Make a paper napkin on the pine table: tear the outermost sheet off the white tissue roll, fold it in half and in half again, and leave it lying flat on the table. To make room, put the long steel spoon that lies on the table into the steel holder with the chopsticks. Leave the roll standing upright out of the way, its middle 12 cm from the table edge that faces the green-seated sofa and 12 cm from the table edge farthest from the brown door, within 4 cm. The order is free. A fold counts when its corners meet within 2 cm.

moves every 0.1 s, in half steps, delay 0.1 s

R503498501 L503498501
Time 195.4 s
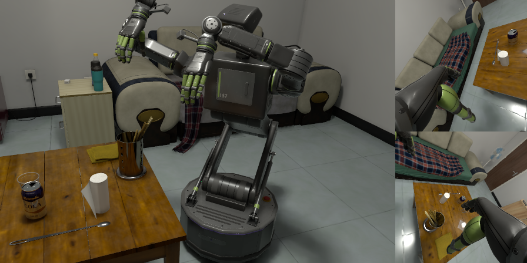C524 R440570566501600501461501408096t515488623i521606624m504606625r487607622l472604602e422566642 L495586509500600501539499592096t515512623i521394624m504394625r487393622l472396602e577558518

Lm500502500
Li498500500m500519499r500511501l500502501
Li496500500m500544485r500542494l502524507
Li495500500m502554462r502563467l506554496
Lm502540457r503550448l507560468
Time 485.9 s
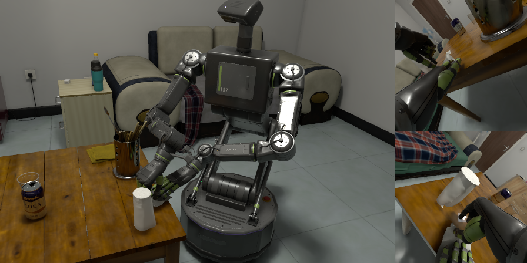C524 R462676490495600495430493429015t514525624i516568626m506543574r490541564l479539559e458641582 L478696521477596483576529558029t555396574i527357597m504347602r482355597l460377585e580636525

R500500500r500499501
R501508502t500501500i499500500r500499501
R501518502
R501520502 L504508502
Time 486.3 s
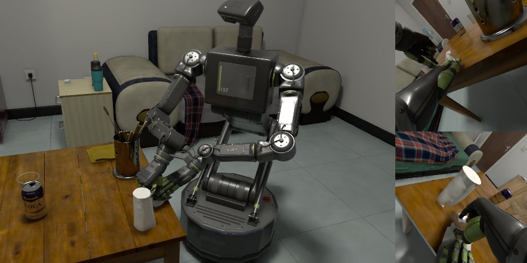C524 R461677490495600495430493429016t514525624i515568626m506543574r490540566l479539559e458641583 L478696521477596483576529558029t555396574i527357597m505347602r482355597l460377585e580636525

R501516502
R503508501
L504510502
R500498500
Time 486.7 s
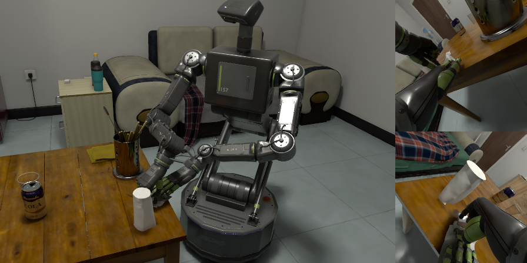C524 R462680490495600495430493429015t515526624i515569626m506543574r490540566l479539559e459643583 L478696521477596483576529558029t555396574i527357597m505347602r482355597l460377585e580636525

L504508502
Lm500512511
Ri500499499
R501502502
R501506502 L505510504
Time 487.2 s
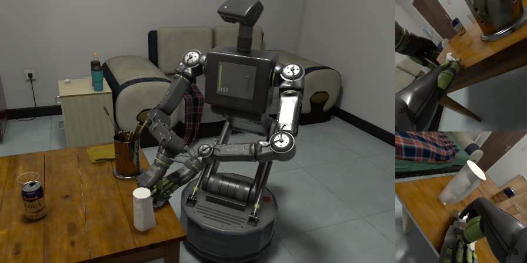C524 R461680490495600495430493429015t515526624i515568626m506543574r490540566l479539559e459642583 L478696521477596483576529558029t555396574i527357597m504347602r482355597l460377585e580636525

R501508502 Lm501511511
R502508499
R500498500t501501500
Rt502501501 L504508502
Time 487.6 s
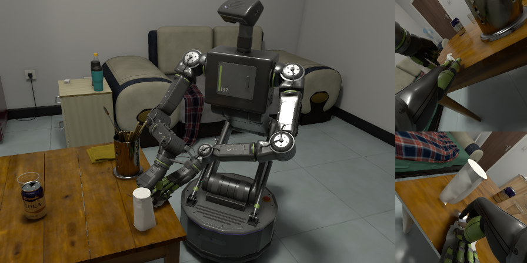C524 R462681490495600495430493429015t514526624i515567625m506543574r490540566l479539559e459643583 L478696521477596483576528558029t555396574i527357597m504347602r482355597l460377585e580636525

hold
R501498502
hold
hold
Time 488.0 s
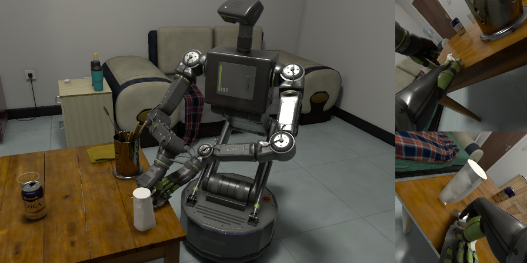C524 R461681490495600495430493429013t515527625i515567625m507543574r490540566l479539559e459643583 L478696521477596483576528558029t555396574i527357597m504347602r482355597l460377585e580636525

R500500500t500499499
R501500497
R500498496
R500498496
R500498496
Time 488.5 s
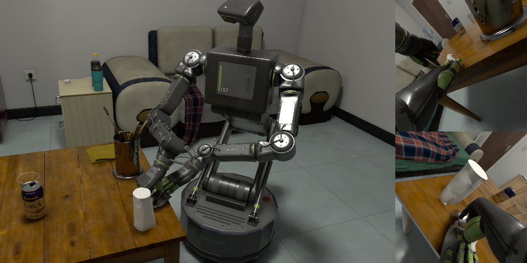C524 R461681490495600495430493429014t515526624i515567625m506543574r490540566l479539559e459643583 L478696521477596483576528558029t555396574i527357597m504347602r482355597l460377585e580636525

R500498496
R499498494t500500501
R499498494
R500498496
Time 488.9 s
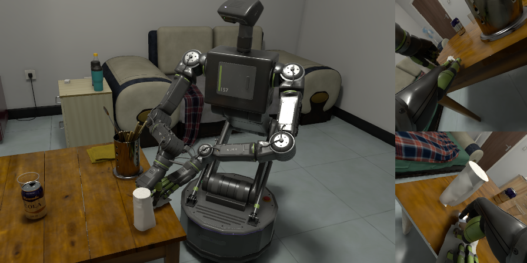C524 R461681488495600495430493429015t515525624i515567625m506543574r490540566l479539559e460642582 L478696521477596483576528558029t555396574i527357597m504347602r482355597l460377585e580636525

R498498497
R498500497t501501500
R501500497
Rt501502499 Lm500512511
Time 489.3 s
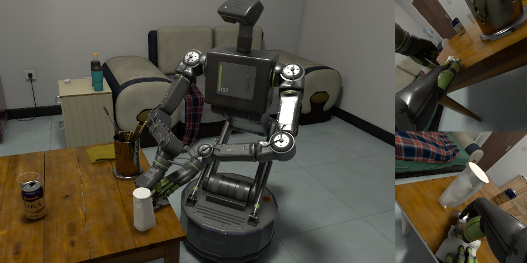C524 R461681487495600495430493429015t514525625i515567625m506543574r490540566l479539559e460642581 L478696521477596483576528558029t555396574i527357597m504347602r482355597l460377585e580636525

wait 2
R500498500
Rt500504500i500496500
Lm501511512
hold
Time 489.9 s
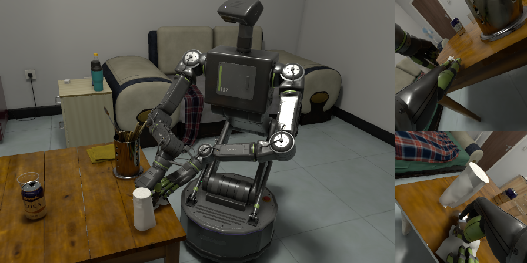C524 R461681487495600495430493429011t515528624i515565625m507543574r490540566l479539559e460642581 L478696521477596483576528558029t555396574i527357597m504347602r482355597l460377585e580636525

Rt500503500i500496500
Rt500503500 Lm501510510
Ri500496500 Lm501511511
Rt500503500i500496500 Lm501510510
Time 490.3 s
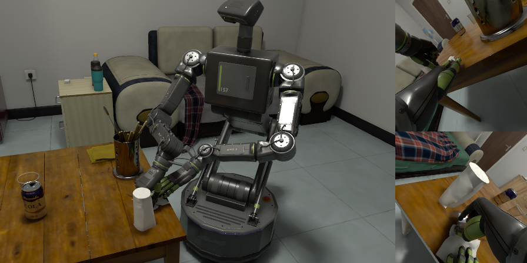C524 R461681487495600495430493429005t515532624i515561625m507543574r490540566l479539559e460642581 L478696521477596483576529558029t555396574i527357597m504347602r482355597l460377585e580636525

Rt500503500i500496500
Rt500503500i500496500
Rt500503500i500495500
Rt500503500i501495500 Lm501510510
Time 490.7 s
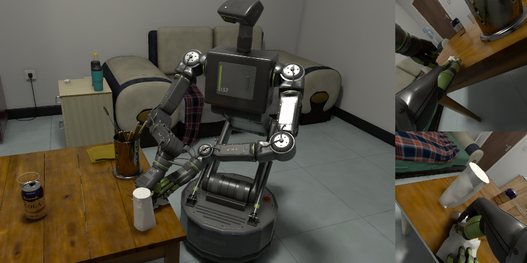C524 R461681487495600495430493429000t515536624i516556625m506543574r490540566l479539559e460642581 L478696521477596483576529558029t555396574i527357597m504347602r482355597l460377585e580636525

Rt500503501i501495500
Rt500503500i501495499 Lm501510509
Rt500504500i501495499
Rt500506500i501495499 Lm501511510
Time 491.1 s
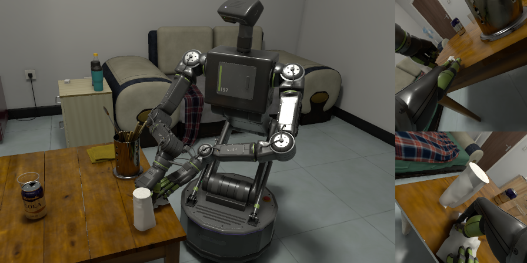C524 R461681487495600495430493429000t515538625i517551625m506543574r490540566l479539559e460642581 L478696521477596483576528558030t555396574i527357597m504346602r482355597l460377585e580636525

Rt500506500i500496499
Rt500507499
hold
Rt501509496i501492497m500500499r500500499l500501499 Lm501512511
Rt501511496i502489496m500500497r500500497l500500497
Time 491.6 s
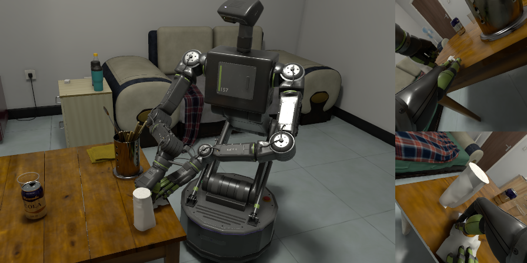C524 R461681487495600495430493429000t514540626i517551626m506543574r490540566l479539559e460641581 L478696521477596483576528558029t555396574i527357597m504346601r482355597l460377585e580636525

Rl501500497
Ri502489496m500500497r500500497l501500497
Rm500500497r500500497l501501497 Lm501511512
Rm500500497r500500497
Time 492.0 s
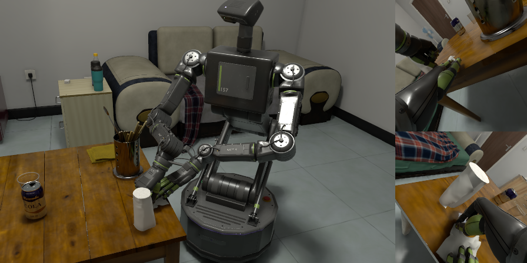C524 R461681487495600495430493429000t514541625i517551625m506543571r490540563l479539556e460642581 L478696521477596483576528558029t555396574i527357597m505347601r482355597l460377585e580636525

Rm500500497r500500497l500500498
Rm500500497r500500497l500500498
Rm500500497 Lm501511511
Rm500500497r499501498l500501498 Lm501511510
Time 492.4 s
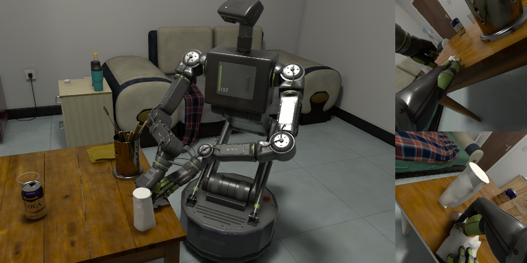C524 R461681487495600495430493429000t514541625i517551625m507544566r491540558l479540553e460642581 L478696521477596483576529558029t555396574i527357597m504347602r482355597l460377585e580636525

Rm500500497l500501499
Rm500501498l500501499
Rr500501499l500501499 Lm501511511
R503494501m500501499
R504492502r500502499
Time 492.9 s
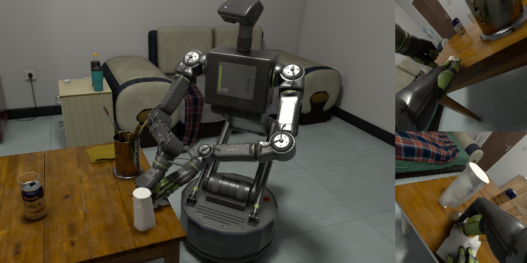C524 R461681487495600495430493429000t514541625i517551625m507544563r490541557l478541551e460642581 L478696521477596483576528558029t555396574i527357597m505347602r482355597l460377585e580636525

R505488504
R505486504
R507486503
R506486501t501508498i501493498
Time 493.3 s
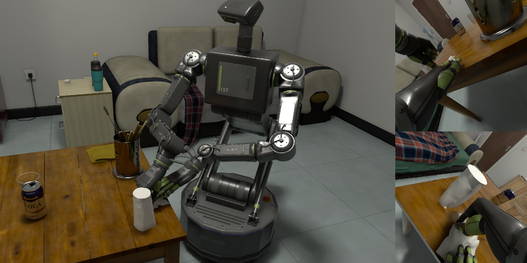C524 R461679488495600495430493429000t514541625i517551625m507545562r490543556l478541551e460641581 L478696521477596483576528558029t555396574i527357597m505347602r482355597l460377585e580636525

R506490501t501505498i501497499m500499503r500499502l500500502
R504492502t501504498i501498499m500499505r500499504l501499504
Rt501502499i500499500m500499506r500498505l501498505
Ri499501500m500500506r500499505l501498505
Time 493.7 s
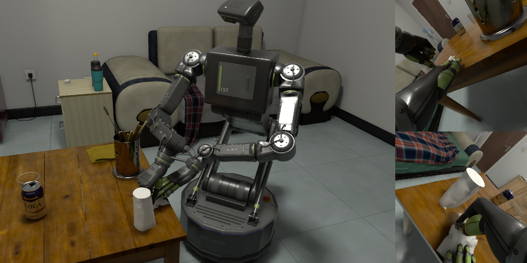C524 R462677488495600495430493429000t514540625i518550625m507544565r490542558l478541553e460641581 L478696521477596483576528558029t555396574i527357597m505347602r482355597l460377585e580636525

Rm500500505r500499504l500499504
Rt500504499i501500500r500500503
Rt500503499i500501500m500500502
Rm500500502r500500502l500500501 Lm500511511
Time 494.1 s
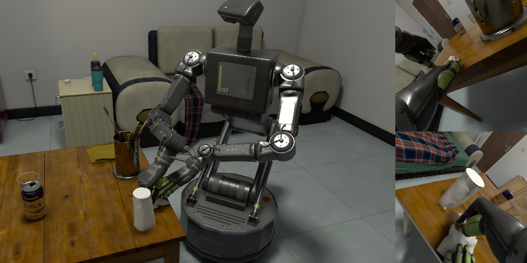C524 R462677488495600495430493429000t514539625i517550625m506544572r490541564l479539558e460641581 L478696521477596483576528558029t555396574i527357597m505347602r482355597l460377585e580636525

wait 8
Lm501512511
hold
Ri500502501
hold
Rt500504499i500501500
Rt501507498i501496499m500500498r500500498l501500499
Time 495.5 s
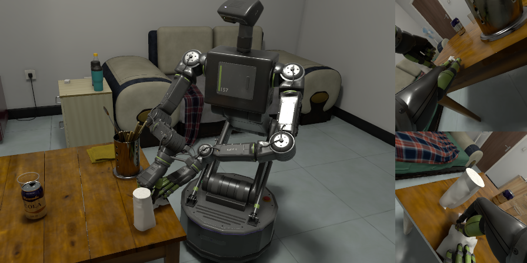C524 R462677488495600495430493429000t514539625i517551626m506544574r490541566l478539559e460641581 L478696521477596483576528558029t555396574i527357597m504347602r482355597l460377585e580636525

R501498502498504501500t501505498i501498499
R498498504495510503500t500498499i499506501m500500499r500500499 Lm501511512
R494500506494516506500t500488500i498517502m500500502r500500501l500500501
R491502508495522508500t500486500i498515500r500500502
R491502508494522506500i498516500 Lm501510510
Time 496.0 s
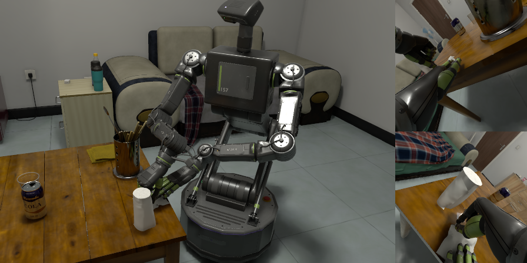C524 R462677488492599493425490434000t514536624i517554626m506544573r490541564l479539558e461642581 L478696521477596483576529558029t555396574i527357597m504347602r482355597l460377585e580636525

R494500506496514505500l500500501
Ri499505499
R500500500t501500500
hold
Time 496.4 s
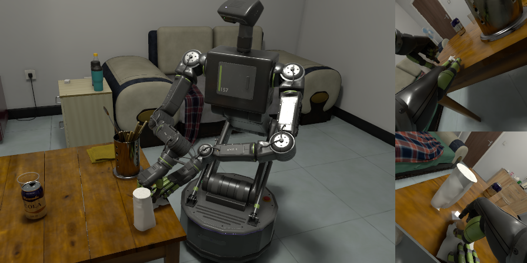C524 R460678489488599491419485443016t514525624i515569626m507544574r490541566l479539560e463643581 L478696521477596483576529558029t555396574i527357597m504347602r482355597l460377585e580636525

Lm501510509
hold
Rt500501500 Lm501511510
hold
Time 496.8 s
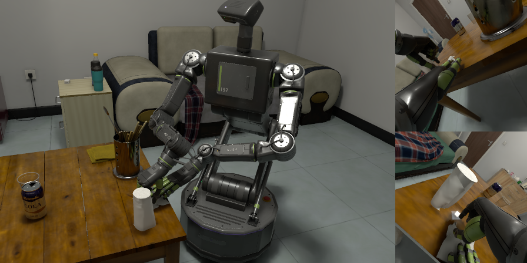C524 R460678489488599492419485443016t515525624i515569625m507544574r490541566l479539560e463643581 L478696521477596483576528558029t555396574i527357597m504346601r482355597l460377585e580636525

hold
R500502500
R499506498 Lm501511511
R498510497501500497500
R497508495
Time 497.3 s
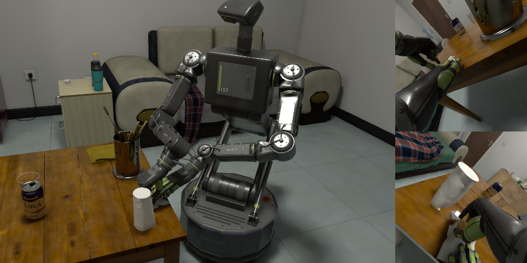C524 R460679489488599492419486443015t515526624i515569625m507544574r490541566l479539560e463643580 L478696521477596483576528558029t555396574i527357597m504347602r482355597l460377585e580636525

R497502495
R496498493
R496498493
R494498494
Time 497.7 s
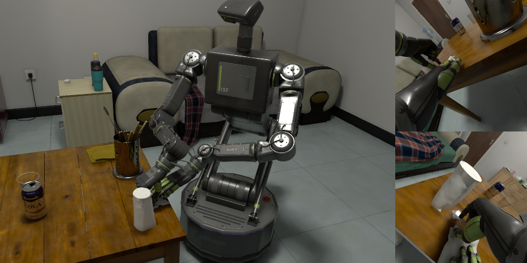C524 R459680487489599492419487443015t515526624i515569625m507544574r490541566l479539560e464642580 L478696521477596483576528558029t555396574i527357597m504346602r482355597l460377585e580636525

R494498494
R496496493 Lm501511512
R497498495
R495498496
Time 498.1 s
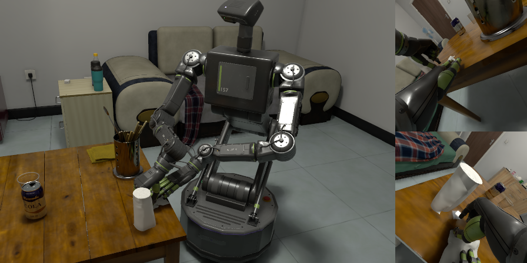C524 R458680486489599492419487443015t515526624i515569625m507544574r490541566l479539560e464642578 L478696521477596483576529558029t555396574i527357597m504346602r482355597l460377585e580636525

R496498493i500499500 Lm501510510
R496498493 Lm501510510
R497498495
R495498496i500499500
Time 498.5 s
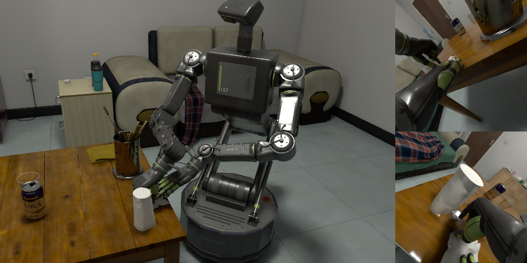C524 R456680484489599492419487443015t515526624i515568625m507544574r490541566l479539560e464641577 L478696521477596483576529558029t555396574i527357597m504347602r482355597l460377585e580636525

R497498495
hold
Lm501510509
hold
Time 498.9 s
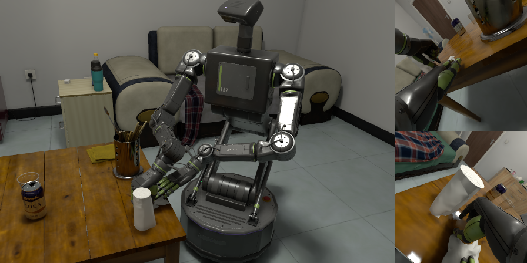C524 R456680484489599492419487443014t515526624i515568625m507544574r490541566l479539560e464640577 L478696521477596483576529558029t555396574i527357597m504347602r482355597l460377585e580636525

hold
Lm500511510
R500496500 Lm500511511
R498494501 L504504502
R500488500 L504500502
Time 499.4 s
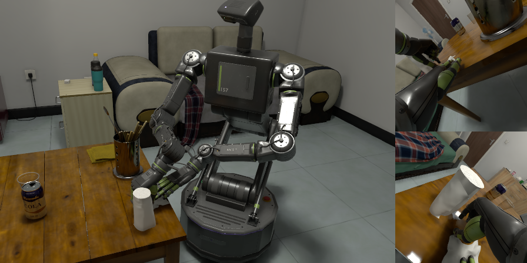C524 R456680483489599492419487443014t515526624i515567625m507544574r490541566l479539560e464640577 L478696521477596483576528558029t555396574i527357597m504346601r482355597l460377585e580636525

R501484502 L506496501
R499480503501500502500 L506494501
R495480508502498503500 L507490503504498495500
R493482511503498505500 L509490504m500507507
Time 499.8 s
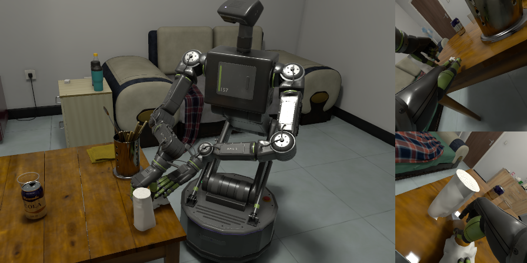C524 R455677484489599492419486443014t515526624i515567625m507544574r490541566l479539560e464640576 L479694521478596484577527558028t555396574i527357597m505350606r482355597l460377585e580636524

R488488519506498506500e481494507 L511492503m500505505
R486490523508496505500 L514498503m500502502
R485492526509496506500 L512502504m500501500
R484494527509496506500 L512506504m500499499
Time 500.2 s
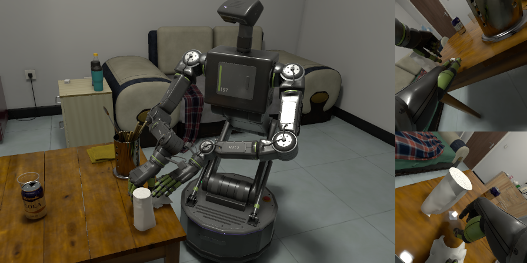C524 R452675488485599497421486440014t515526624i515567625m507544574r490541566l479539560e460639578 L481693522479597485577526559027t555396574i527357597m505352608r482355597l460377585e582635523

R486496523508496505500 L508506502m500499499
R488496519508498505500 L506504501m499499499
R493496511 L503504501m499500500
R497496507 L503502501m499500500
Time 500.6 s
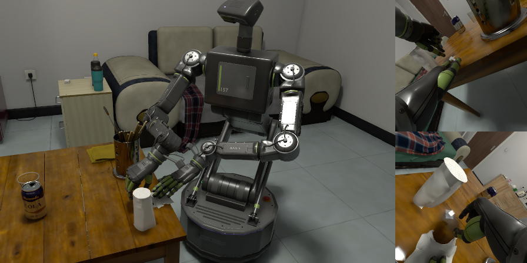C524 R449674493481598502423486438014t515526624i515567625m507544574r490541566l479539560e457639581 L482695522480597485577525559028t555396574i527357597m505348604r482355597l460377585e583635523

R499498503501500502500
Lm499500501
hold
Lm499501501
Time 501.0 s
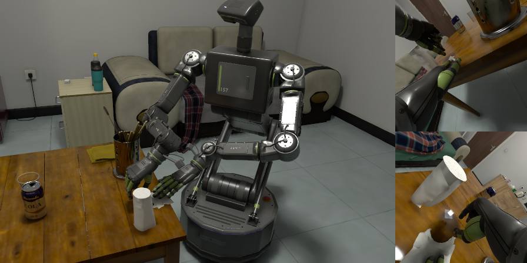C524 R449674493480598502423486438014t515526624i515567625m507544574r490541566l479539560e457639581 L483695522480597485577525559029t555396574i527357597m504347602r482355597l460377585e583636524

Li499502502m500498498
Lm500500499r501504504
Lm500499498
Li499502502m500499499r501504504
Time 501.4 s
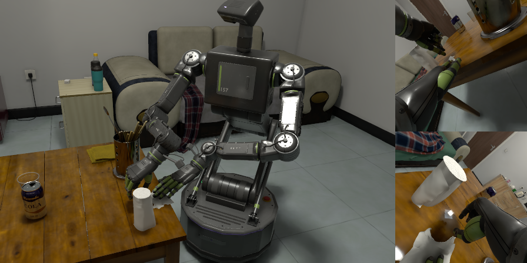C524 R449674493480598502423486438014t515526624i515567625m507544574r490541566l479539560e457639581 L483695522480597485577525559028t555396574i526358598m504347603r483357600l460377585e583636524

Lm500498498r501505504
Li500502502m500499498r501505504
L501500502i500502502m500500501
Lm500500499r500503504
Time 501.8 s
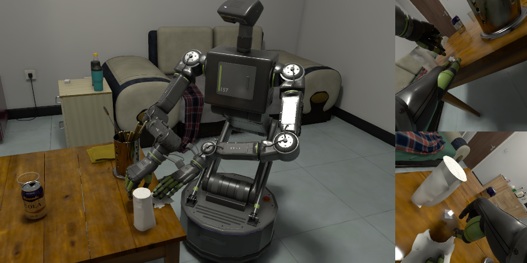C524 R449674493480598502423486438014t515526624i515567625m507544574r490541566l479539560e457639581 L482695522480597485577526559027t555396574i526360600m504347603r483359601l460377585e583636524

Li500502502m500499499r500503503
Lm500504504r500504504
hold
Li500502502m500502503r501505504
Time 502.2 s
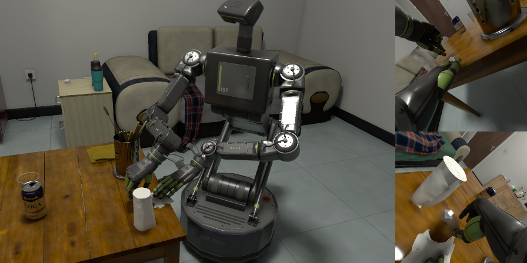C524 R449674493480598502423486438014t515526624i515567625m507544574r490541566l479539560e457639581 L482694522479597484576526559026t555396574i526361601m504349605r483360602l460377585e583636524

Lm500503503
Li500502502
Lm500501501r500503503
L502500503m500503502
L504496502i500502502
L503488501m500503503
L501482502i499502502m500505505
